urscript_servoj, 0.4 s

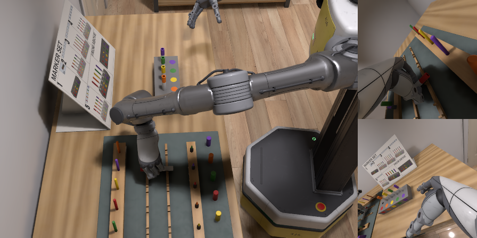R joints 30 81 -40 118 -87 28 -103, 526 -186 139, -2 90 -43, 91 -16 -38, 104, tips 9 -10 133, 25 112 135, 6 113 135, -11 113 131. L joints 93 54 -124 63 -81 87 -63, 624 440 23, -26 -5 -97, 19 -98 0, 2, tips 17 -37 122, 19 -63 124, 7 -47 75, -10 -43 67. Torso joints 661. Base. Camera 460 1104 1145, 8 -62 -78, -99 -13 0
servoj([0.5213, 1.4115, -0.6929, 2.0513, -1.5159, 0.4935, -1.8058]) # right
rq_move(0) # right
set_thumb([0.009, -0.010, 0.133]) # right
set_index([0.025, 0.112, 0.135]) # right
set_middle([0.006, 0.113, 0.135]) # right
set_ring([-0.011, 0.113, 0.131]) # right
servoj([1.6247, 0.9363, -2.1631, 1.0994, -1.4159, 1.5187, -1.1063]) # left
rq_move(250) # left
set_thumb([0.017, -0.037, 0.122]) # left
set_index([0.019, -0.063, 0.124]) # left
set_middle([0.007, -0.047, 0.075]) # left
set_ring([-0.010, -0.043, 0.067]) # left
set_torso([0.661])
set_base([0.000, 0.000, 0.0000])

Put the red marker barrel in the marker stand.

servoj([0.5199, 1.4123, -0.6922, 2.0519, -1.5152, 0.4920, -1.8072]) # right
set_middle([0.007, 0.113, 0.135]) # right
servoj([1.7524, 1.0026, -2.1785, 1.2427, -1.4274, 1.5170, -1.0314]) # left
rq_move(255) # left
set_thumb([0.017, -0.041, 0.121]) # left
set_index([0.019, -0.058, 0.122]) # left
set_middle([0.007, -0.047, 0.071]) # left
set_ring([-0.010, -0.044, 0.063]) # left
set_base([0.000, 0.000, 0.0003])
